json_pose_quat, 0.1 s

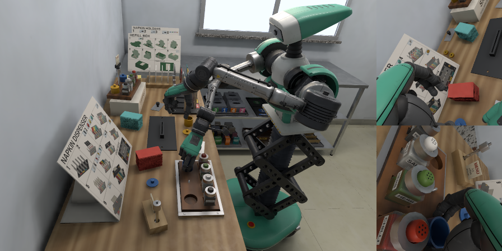R 500 250 46, 23 -9 -97, 35 94 0, 44, tips 15 15 124, 24 74 125, 6 75 125, -11 42 56, -22 42 51. L 555 266 303, 0 -1 -100, -76 65 -1, 49, tips 15 -15 124, 23 -79 126, 6 -78 125, -10 -40 66, -21 -39 60. Base. Camera 611 1064 751, -10 -84 -53, -99 8 7
{"right": {"position": [0.500, 0.250, 0.046], "rotation": [0.120, 0.176, 0.977, -0.023], "gripper": 0.044, "thumb": [0.015, 0.015, 0.124], "index": [0.024, 0.074, 0.125], "middle": [0.006, 0.075, 0.125], "ring": [-0.011, 0.042, 0.056], "little": [-0.022, 0.042, 0.051]}, "left": {"position": [0.555, 0.266, 0.303], "rotation": [0.001, -0.420, 0.907, -0.004], "gripper": 0.049, "thumb": [0.015, -0.015, 0.124], "index": [0.023, -0.079, 0.126], "middle": [0.006, -0.078, 0.125], "ring": [-0.010, -0.040, 0.066], "little": [-0.021, -0.039, 0.060]}, "base": [0.000, 0.000, 0.000]}

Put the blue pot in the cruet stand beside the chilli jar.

{"right": {"position": [0.501, 0.250, 0.045], "gripper": 0.050, "thumb": [0.015, 0.012, 0.124], "index": [0.024, 0.077, 0.125], "middle": [0.006, 0.077, 0.125], "ring": [-0.010, 0.042, 0.056]}, "left": {"position": [0.555, 0.265, 0.303], "thumb": [0.016, -0.014, 0.124], "index": [0.023, -0.079, 0.125], "ring": [-0.010, -0.040, 0.065], "little": [-0.021, -0.039, 0.059]}}
